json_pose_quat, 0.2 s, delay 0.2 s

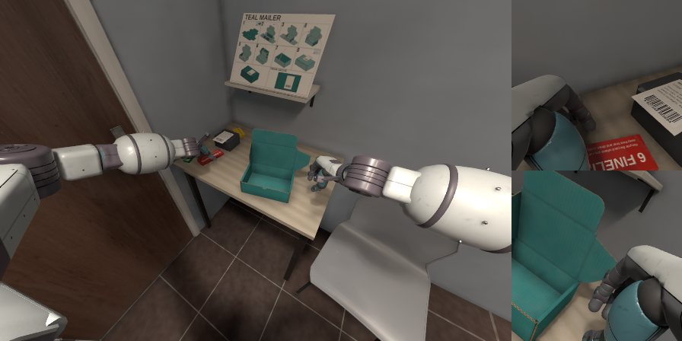R 690 -55 941, 14 18 -97, 96 23 18, 26, tips 21 35 153, 30 81 155, 6 81 154. L 868 522 809, 49 -26 -83, -46 -89 1, 50, tips 21 -9 154, 22 -106 155, 8 -54 93. Base. Head 18 44. Camera 204 25 1425, 69 22 -69, 30 -95 0
{"right": {"position": [0.690, -0.055, 0.941], "rotation": [0.001, -0.612, -0.783, -0.113], "gripper": 0.026, "thumb": [0.021, 0.035, 0.153], "index": [0.030, 0.081, 0.155], "middle": [0.006, 0.081, 0.154]}, "left": {"position": [0.868, 0.522, 0.809], "rotation": [0.072, 0.930, -0.226, 0.282], "gripper": 0.050, "thumb": [0.021, -0.009, 0.154], "index": [0.022, -0.106, 0.155], "middle": [0.008, -0.054, 0.093]}, "base": [0.000, 0.000, 0.000], "head": [0.306, 0.764]}

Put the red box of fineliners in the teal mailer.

{"right": {"gripper": 0.025, "middle": [0.006, 0.082, 0.154]}, "left": {"position": [0.868, 0.522, 0.798]}}
